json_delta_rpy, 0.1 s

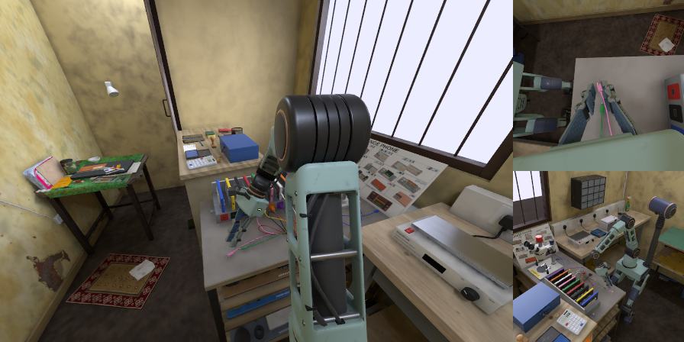R 425 57 894, -15 52 -84, 96 27 0, 17. Base. Camera 6 106 1391, 83 -27 -48, -31 -95 0

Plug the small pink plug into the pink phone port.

{"arm": {"position": {"x": -0.4, "y": 0.3, "z": -6.2}, "rotation": {"roll": -3.5, "pitch": -1.0, "yaw": 0.9}}}
